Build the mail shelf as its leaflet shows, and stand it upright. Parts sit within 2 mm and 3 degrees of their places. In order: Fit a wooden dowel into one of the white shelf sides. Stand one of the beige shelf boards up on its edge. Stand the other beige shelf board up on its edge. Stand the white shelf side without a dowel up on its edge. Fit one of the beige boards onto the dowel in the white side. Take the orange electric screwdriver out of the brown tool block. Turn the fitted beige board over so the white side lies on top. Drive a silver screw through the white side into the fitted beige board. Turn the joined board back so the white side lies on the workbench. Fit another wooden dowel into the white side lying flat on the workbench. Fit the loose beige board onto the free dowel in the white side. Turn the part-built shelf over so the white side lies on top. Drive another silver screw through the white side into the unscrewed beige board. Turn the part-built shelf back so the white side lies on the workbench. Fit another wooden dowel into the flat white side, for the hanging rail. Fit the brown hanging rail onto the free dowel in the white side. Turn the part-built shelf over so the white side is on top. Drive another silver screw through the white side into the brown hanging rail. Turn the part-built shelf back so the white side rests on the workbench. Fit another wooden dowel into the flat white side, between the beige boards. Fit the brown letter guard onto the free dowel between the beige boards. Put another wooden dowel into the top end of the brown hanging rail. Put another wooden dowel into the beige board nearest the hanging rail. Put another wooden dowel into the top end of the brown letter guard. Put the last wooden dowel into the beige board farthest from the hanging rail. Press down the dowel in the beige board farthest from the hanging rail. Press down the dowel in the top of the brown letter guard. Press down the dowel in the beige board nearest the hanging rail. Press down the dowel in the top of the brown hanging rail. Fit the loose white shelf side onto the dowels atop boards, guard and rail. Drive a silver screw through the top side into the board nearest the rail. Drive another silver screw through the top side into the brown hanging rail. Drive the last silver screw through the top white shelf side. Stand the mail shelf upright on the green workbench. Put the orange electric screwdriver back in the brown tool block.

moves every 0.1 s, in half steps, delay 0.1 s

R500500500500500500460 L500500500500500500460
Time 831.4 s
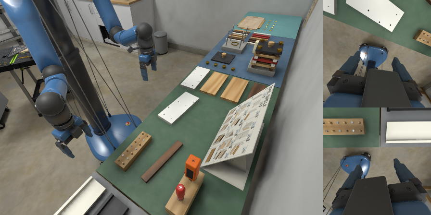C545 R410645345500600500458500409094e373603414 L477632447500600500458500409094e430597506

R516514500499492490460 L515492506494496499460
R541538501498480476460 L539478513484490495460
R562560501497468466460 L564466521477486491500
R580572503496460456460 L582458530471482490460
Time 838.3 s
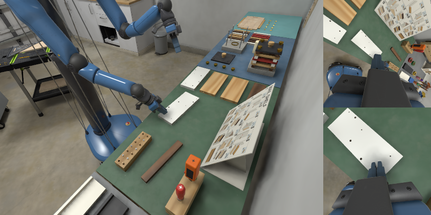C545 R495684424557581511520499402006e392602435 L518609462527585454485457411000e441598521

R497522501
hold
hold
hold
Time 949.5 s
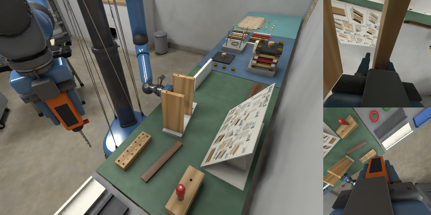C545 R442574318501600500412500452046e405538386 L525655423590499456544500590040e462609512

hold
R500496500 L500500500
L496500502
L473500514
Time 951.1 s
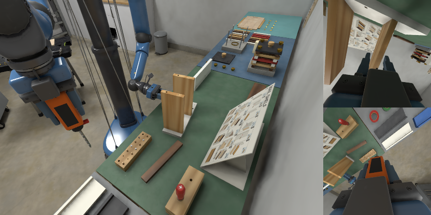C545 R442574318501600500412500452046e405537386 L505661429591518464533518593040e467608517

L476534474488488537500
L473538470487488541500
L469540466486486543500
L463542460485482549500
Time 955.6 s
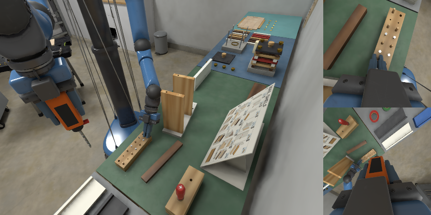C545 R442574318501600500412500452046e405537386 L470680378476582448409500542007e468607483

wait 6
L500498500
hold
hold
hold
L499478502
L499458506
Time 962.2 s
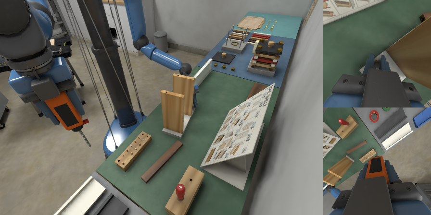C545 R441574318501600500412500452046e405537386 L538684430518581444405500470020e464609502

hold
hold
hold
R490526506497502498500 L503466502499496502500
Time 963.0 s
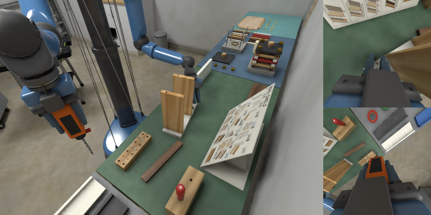C545 R437588321503600495411501455046e402553390 L544671428519583448411492455020e464609502

R457588542497506498500 L576424477506440529500
R455584550497506498500 L573424478506438529500
R451580557498506499500 L568424479507438527500
R447576559500506500500 L565422480506438525500
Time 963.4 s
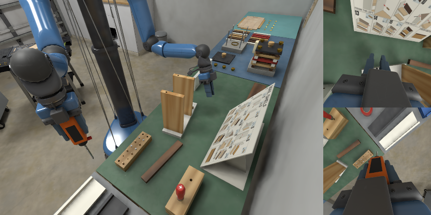C545 R427608331505600491409501459046e393576402 L560654423521590461444478420020e479607492

R446572561500506500500 L562424481506436525500
R445570563502508501500 L560424480506436525500
R446570565503508502500 L559424479507438523500
R446568568503506502500 L558424480508438521500
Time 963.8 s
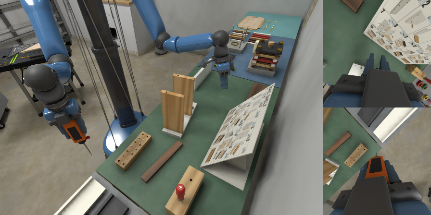C545 R415625345504600492407501464046e384593417 L574637418519595476493477403020e497600479

R445566570503506502500 L557424482508436521500
R444566569506506501500 L556422484508436518500
R444566569506506501500 L554418483508436518500
R444564569505506503500 L551418484506436517500
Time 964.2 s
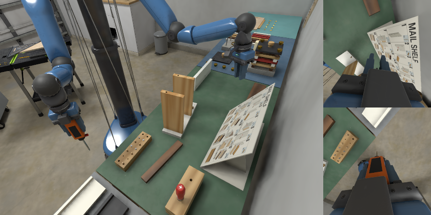C545 R403641360503600495405501468046e375603433 L587620414511599490542486411020e515584466

R445564570505506503500 L548420486505438515500
R445564570505508503500 L537436489506450510500
R444564572503508502500 L526454492505464507500
R445564570503506502500 L512476495502480504500
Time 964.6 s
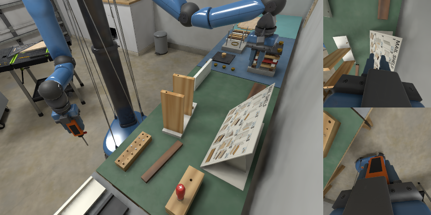C545 R392654373501600498404501473046e367608450 L596605411504600498574496433020e529563457

R448560565502506501500
R458546552502506501500 L499500502
R472530537501504503500
R487514518
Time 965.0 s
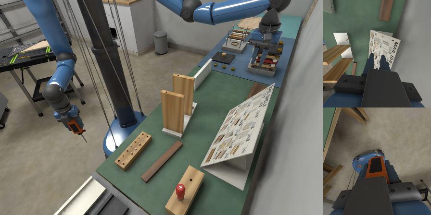C545 R380668388500600500402500478046e362609465 L597602410502600499580498440020e531558455

hold
R500498500
hold
hold
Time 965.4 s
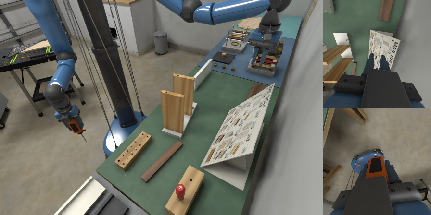C545 R379669390499600500402499478046e362609468 L597602410502600499580498440020e531558456

hold
L499498502 B499502500
B497506500
B494513500
R503496502498500499500 B491520500
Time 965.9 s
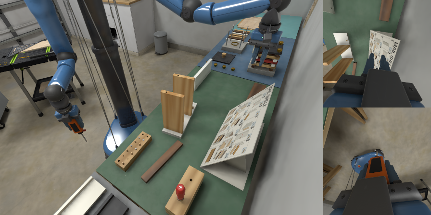C545 R379669390500600500402500478046e363609469 L597602411503600499580497440020e532558456

R504494505 B488526500
B486531501
B484536501
B482539500
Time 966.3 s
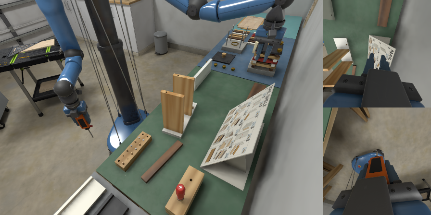C545 R388669399500600500402500478046e371609477 L606602419503600499580497440020e540558465

B481540500
B481541500
B481541500
B482540500
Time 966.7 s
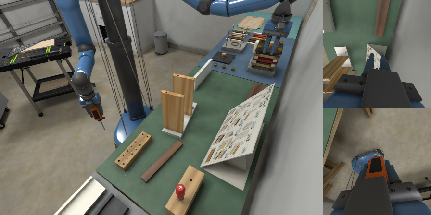C545 R402669413500600499402500478046e385609492 L621602434502600499580497440020e554558479

B483537501
B485533501
B487529500
B489523500
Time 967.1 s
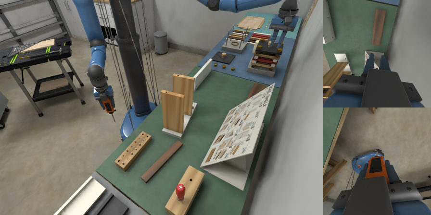C545 R416669426500600499402500478046e398609505 L634603448502600499580498440020e567558493

B492517500
B495510500
hold
L496498495500500500500
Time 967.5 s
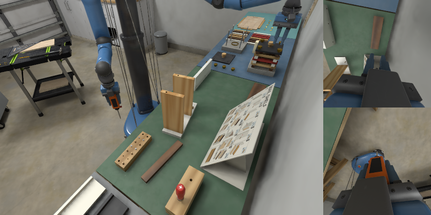C545 R422669433500600499402500478046e405609511 L640602454502600499580498440020e574558499

hold
L498498499
hold
hold
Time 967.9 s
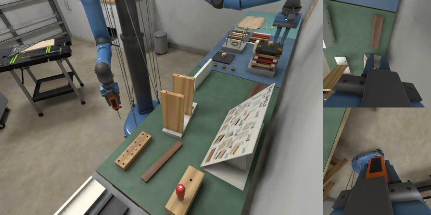C545 R421669432500600499402500478046e404609511 L639602453502600499580498440020e574558499

hold
R500502500 L500504500
R498510499e500512500 L498510499e500512500
R498518499e500522500 L497518498e500522500
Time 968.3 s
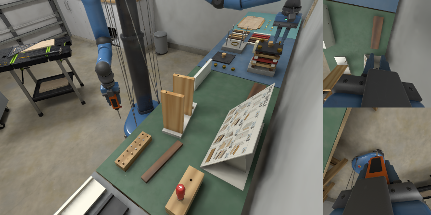C545 R422669433500600499402500478046e405609511 L640603454502600499580498440020e574558499

R499524502e500530500 L498526499e500530500
R502530501e500536500 L500532500e500534500
R502538501e500540500 L501540503e500540500
R500544500e500540500 L501548503e499542502
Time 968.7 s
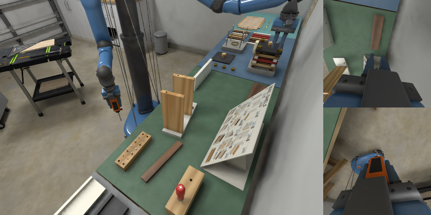C545 R422676432500600499402500478046e404615511 L640609453502600499580498440020e574564499

R499546502e500540500 L502548501e499542502
R500542500e500540500 L500544500e500542500
R500538500e500540500 L500540500e500540500
R500536500e500540500 L499538502e500540500
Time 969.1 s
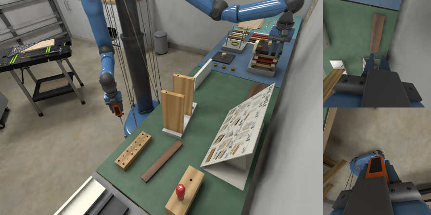C545 R422686433500600499402500478046e405625511 L640619454502600499580498440020e574574499

R499536502e500540500 L499538502e500540500
R499538502e500540500 L499540502e500540500
R500536500e500540500 L500538500e500540500
R500538500e500540500 L500540500e500540500
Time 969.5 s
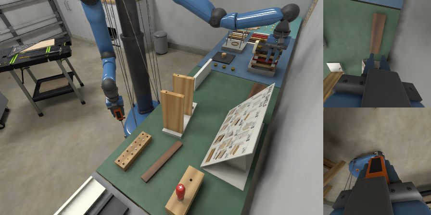C545 R422695433500600499402500478046e405633511 L640628454502600499580498440020e574583499

R500536500e500540500 L500538500e500540500
R500538500e500540500 L500540500e500540500
R500536500e500540500 L500538500e500540500
R500534500e500540500 L499538502e500540500
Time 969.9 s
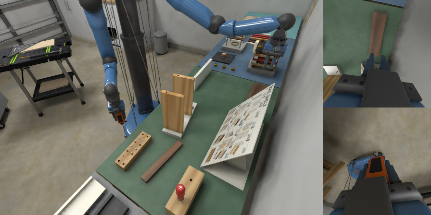C545 R422704433500600499402500478046e405643511 L640637453502600499580498440020e574592499

R500538500e500540500 L499538502e500540500
R500538500e500540500 L499540502e500540500
R500534500e500540500 L500536500e500538500
R500536500e500540500 L500538500e500538500
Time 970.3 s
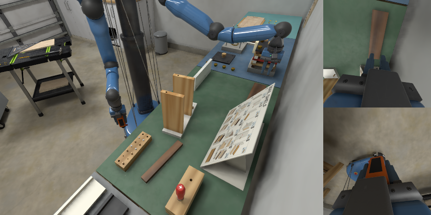C545 R422713432500600499402500478046e405651511 L640646454502600499580498440020e574601499

R499536502e500540500 L500538500e500540500
R499536502e500540500 L499538502e500540500
R500536500e500540500 L501538503e500540500
R500540500e500540500 L502542501e500540500
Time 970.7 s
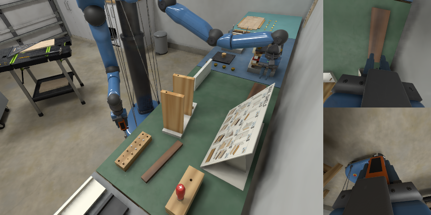C545 R422721432500600499402500478046e405660511 L640654453502600499580498440020e574610499

R500538500e500540500 L500540500e500540500
R500536500e500540500 L500538500e500540500
R500538500e500540500 L500540500e500540500
R499538502e500540500 L499538502e500540500
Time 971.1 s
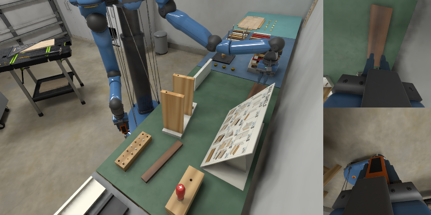C545 R422731432500600499402500478046e405669511 L640664454502600499580498440020e574619499

R499536502e500540500 L499536502e500540500
R502534501e500540500 L500536500e500540500
R502530501e500540500 L500532500e501538498
R500522500e500538500 L500526500e501534498
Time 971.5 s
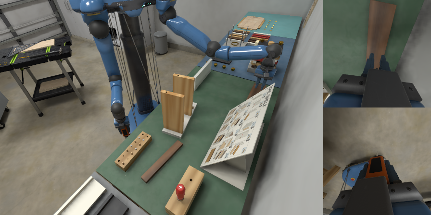C545 R422740433500600499402500478046e405678511 L640673454502600499580497440020e574628499

R500514500e500524500 L500516500e500524500
R500506500e500510500 L499508502
hold
R499500502
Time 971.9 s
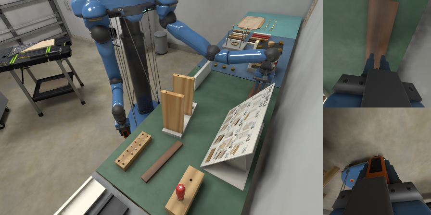C545 R422744432500600499402500478046e405684511 L640677453502600499580498440020e574633499

hold
L500500500
hold
L503506506502498501540
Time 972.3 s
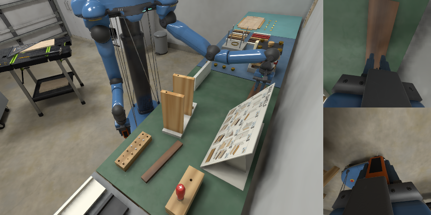C545 R422744433500600499402500478046e404684511 L640677454502600499580498440020e574633499

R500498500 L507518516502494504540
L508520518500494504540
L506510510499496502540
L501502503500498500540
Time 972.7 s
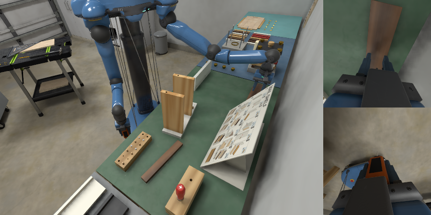C545 R422744433500600499402500478046e405684511 L641680456500600500582500443043e575632500

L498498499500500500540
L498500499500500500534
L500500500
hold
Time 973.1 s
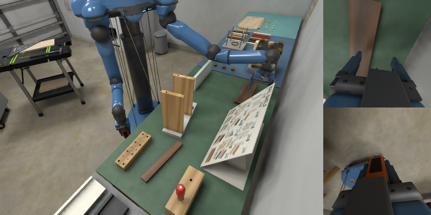C545 R422744433500600499402500478046e405684511 L641680456500600500583500444093e575632500

hold
R500494500 L500494500
R500480500e500482500 L500482500e500482500
R500462500e500464500 L499464502e500464500
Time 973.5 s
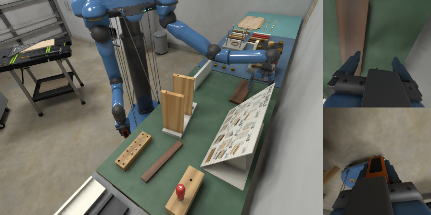C545 R422743433500600499402500478046e405684511 L641679456500600500583500444094e575632500

R500452500e500456500 L499454502e500456500
R499450502e500458500 L499452502e500456500
R499452502e500458500 L500452500e501456498
R500462500e500460500 L500462500e500460500
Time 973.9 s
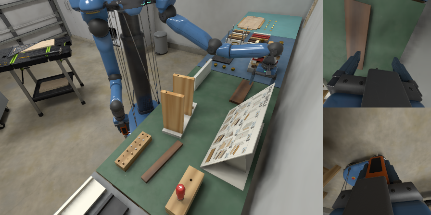C545 R422733433500600499402500478046e405675511 L641669456500600500583500444094e575623500

R500476500e500468500 L499480502e499470502
hold
R500498500
hold
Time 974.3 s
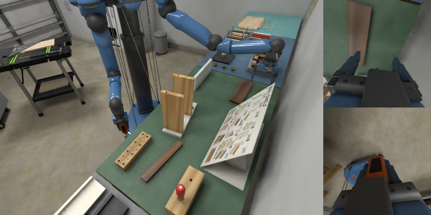C545 R422729433500600499402500478046e405669511 L641665456500600500583500444094e575617500

hold
hold
L480516514500502500500
L457536530502504501500
L440554544502504501500
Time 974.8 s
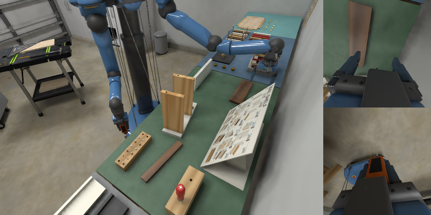C545 R422729432500600499402500478046e405669511 L639667457500600500582500443094e574620501

L435556548500504500500
L444546541500504500500
L460532530
L479516516
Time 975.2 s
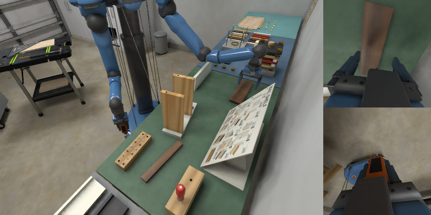C545 R422729432500600499402500478046e405669511 L627678467500600500580500440094e562640509

hold
L500500500
hold
hold
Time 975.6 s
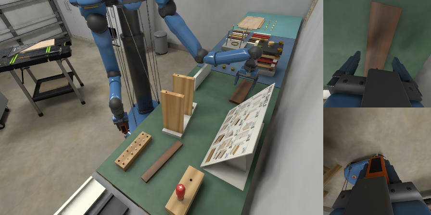C545 R422729432500600499402500478046e405669511 L624680469500600500580500440094e559643511

hold
hold
L499500497
hold
L500498500
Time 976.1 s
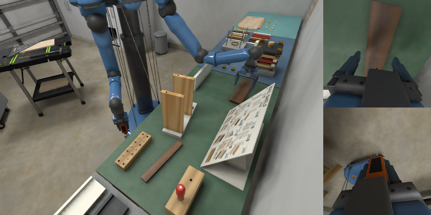C545 R422729432500600499402500478046e405669511 L624680468500600500580500440094e559643510

hold
hold
L501528503
L501554503
L499554502
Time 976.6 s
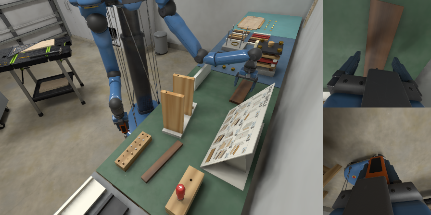C545 R422729432500600499402500478046e405669511 L624684468500600500580500440094e559643511

L499540502
L500520500
hold
L500498500
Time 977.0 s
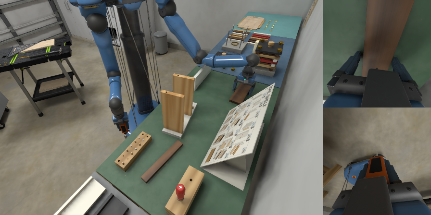C545 R422729432500600499402500478046e405669511 L624692468500600500580500440094e558645512

L499498502500500500460
L499500502500500500460
L500500500500500500460
L500498500500500500460
L500498500500500500460
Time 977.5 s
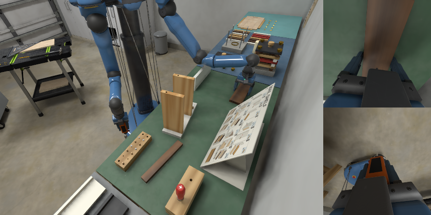C545 R422729432500600499402500478046e405669511 L624692469500600500580500440075e558645512

L500498500500500500490
L500498500500500500490
L500498500500500500490
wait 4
R524488491503492499500 L502472497499502497500
R548478482504486500500 L505446491496504495500
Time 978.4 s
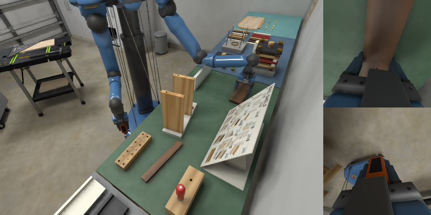C545 R422729432500600500403500477046e405669511 L624691468500600500580500440075e558645512

R552476479506486501500 L512442479493506492500
R542480483504488500500 L515452474493508489500
R524488491503492499500 L510472483
R507494500 L502490497
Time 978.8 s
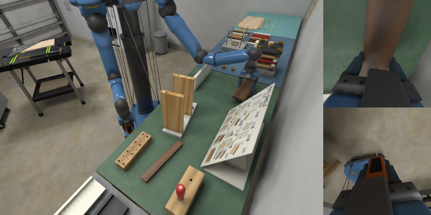C545 R433725428499600503405500467046e407669502 L626680464507600496577492436075e559643510

hold
hold
hold
hold
R499498497
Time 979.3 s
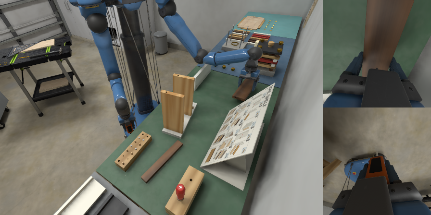C545 R433724428499600504406501467046e407669502 L626680464507600496577492436075e559643510

R499500497
hold
hold
hold
R499494502 L500496500
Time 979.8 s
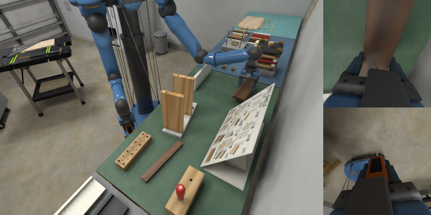C545 R433725428499600504406501467046e407669501 L626680464507600496577492436075e559643510

R500488500e500492500 L500488500e500492500
R498480499e501480498 L499478502e500482500
R498470499e501470498 L499468502e499472502
R499462502e500464500 L499462502e500464500
